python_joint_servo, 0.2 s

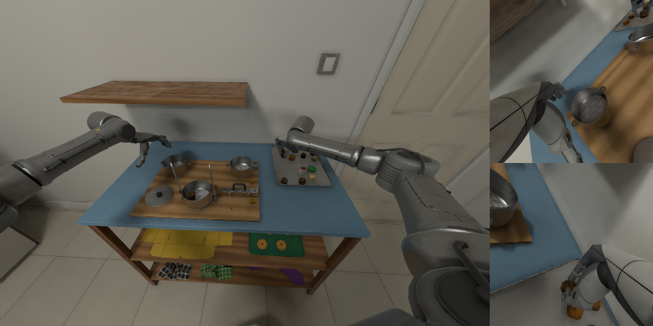R joints 57 60 -59 85 54 -55 26, 787 -390 52, 5 -19 -98, 97 25 0, 11, tips 15 30 134, 16 68 135, 7 47 72, -11 45 64. L joints 70 49 -59 76 79 -56 5, 820 227 115, 1 0 -100, -82 57 -1, 104, tips 6 32 120, 25 -134 120, 7 -133 121, -11 -135 117. Torso joints 641. Base. Head -14 38. Camera 141 -21 552, 76 -19 -62, -24 -97 0
right.servo_j([0.995, 1.044, -1.030, 1.488, 0.939, -0.952, 0.452])
right.gripper.move(0.011)
right.move_thumb(0.015, 0.030, 0.134)
right.move_index(0.016, 0.068, 0.135)
right.move_middle(0.007, 0.047, 0.072)
right.move_ring(-0.011, 0.045, 0.064)
left.servo_j([1.222, 0.852, -1.026, 1.322, 1.370, -0.984, 0.084])
left.gripper.move(0.104)
left.move_thumb(0.006, 0.032, 0.120)
left.move_index(0.025, -0.134, 0.120)
left.move_middle(0.007, -0.133, 0.121)
left.move_ring(-0.011, -0.135, 0.117)
torso.move(0.641)
base.move(0.000, 0.000, 0.000)
head.move(-0.241, 0.662)

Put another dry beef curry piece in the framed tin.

right.servo_j([1.017, 1.050, -1.021, 1.538, 0.938, -1.004, 0.485])
right.gripper.move(0.000)
right.move_thumb(0.016, 0.037, 0.133)
right.move_index(0.017, 0.063, 0.135)
right.move_middle(0.007, 0.047, 0.073)
left.move_thumb(0.006, 0.033, 0.119)
left.move_middle(0.007, -0.134, 0.120)
